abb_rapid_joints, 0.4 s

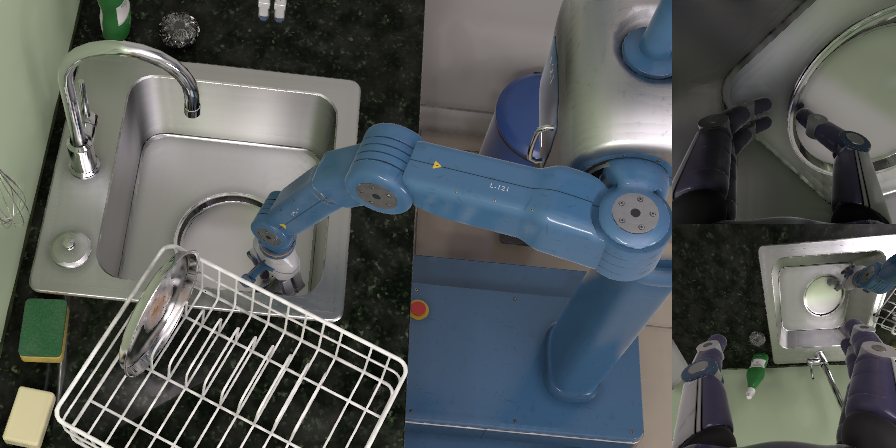R joints 151 -4 86 4 -65 -89, 580 -200 533, 0 0 -100, 1 100 0, 126, tips 0 -75 146, 12 74 147, -12 74 147. L joints 85 -17 61 -5 -23 162, 540 76 35, 0 0 -100, 77 -64 0, 26, tips 0 22 146, 12 -21 147, -12 -21 147. Torso joints 814. Camera 518 914 1842, -4 -47 -88, -99 -8 8
T_ROB_R: MoveAbsJ [151.1,-3.9,85.6,3.6,-64.6,-88.8], vmax, fine, tool0;
T_ROB_R: g_MoveTo 126.1;
T_ROB_R: Set_thumb [0.0,-74.9,145.6];
T_ROB_R: Set_index [11.5,73.7,146.7];
T_ROB_R: Set_middle [-11.5,73.7,146.7];
T_ROB_L: MoveAbsJ [84.6,-17.2,60.7,-5.0,-23.3,161.9], vmax, fine, tool0;
T_ROB_L: g_MoveTo 26.4;
T_ROB_L: Set_thumb [0.0,22.5,145.5];
T_ROB_L: Set_index [11.5,-20.9,146.8];
T_ROB_L: Set_middle [-11.5,-21.1,146.7];
Set_torso [813.7];

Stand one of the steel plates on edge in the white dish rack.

T_ROB_R: Set_index [11.5,73.6,146.8];
T_ROB_R: Set_middle [-11.5,73.6,146.8];
T_ROB_L: MoveAbsJ [84.2,-17.3,59.9,-5.3,-23.6,162.1], vmax, fine, tool0;
T_ROB_L: g_MoveTo 28.3;
T_ROB_L: Set_thumb [0.0,23.4,145.8];
T_ROB_L: Set_index [11.5,-21.8,147.1];
T_ROB_L: Set_middle [-11.5,-22.2,147.0];
